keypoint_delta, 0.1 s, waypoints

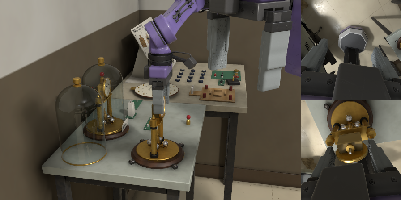R 26 380 913, 1 100 -1, 24 0 97, 72. L 121 136 446, 0 100 0, -44 0 90, 94. Base. Camera 551, -1 37 93, 100 2 0

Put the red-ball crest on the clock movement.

R502444503498500498500499506 L500499499 B500500500
